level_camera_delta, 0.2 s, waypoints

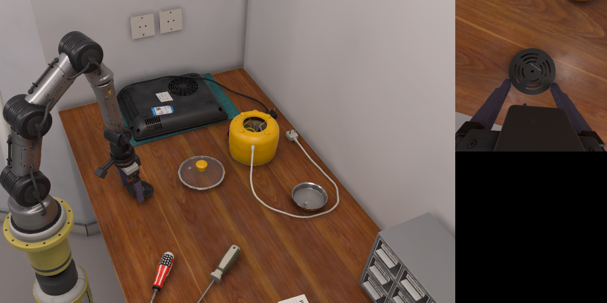R -250 1158 1047, 7 100 6, 66 0 -75, 74. Camera 1934, 2 69 73, 100 -3 0

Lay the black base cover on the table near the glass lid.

R500506500496500504498
